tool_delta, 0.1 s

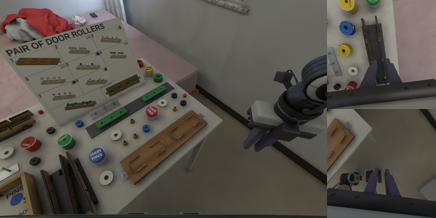R 269 413 183, 1 100 0, 97 -1 -26, 21. L -665 433 267, 0 100 0, -64 0 77, 30. Base. Head 0 52. Camera 507, 0 79 62, 100 0 0

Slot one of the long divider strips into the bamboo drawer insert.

R500500500 L500503530500500500500 B500500500
